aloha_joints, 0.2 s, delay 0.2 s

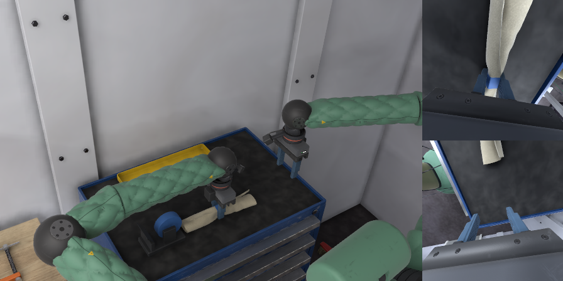R joints 144 52 -124 122 -58 84 149, 591 -237 119, 0 0 -100, 100 1 0, 60. L joints 111 32 -97 118 -72 85 -6, 616 0 15, 0 0 -100, -100 0 0, 23. Torso joints 497. Base. Camera -258 606 1148, 66 -42 -62, -51 -86 4
[1.945, 0.552, -1.699, 2.051, -1.264, 1.483, -0.102, 0.21, 2.510, 0.903, -2.162, 2.138, -1.019, 1.465, 2.601, 0.54, 0.497, 0.000, 0.000, 0.000]

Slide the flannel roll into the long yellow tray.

[1.984, 0.540, -1.676, 1.966, -1.210, 1.532, -0.167, 0.12, 2.510, 0.904, -2.162, 2.139, -1.019, 1.465, 2.602, 0.54, 0.497, 0.000, 0.000, 0.000]
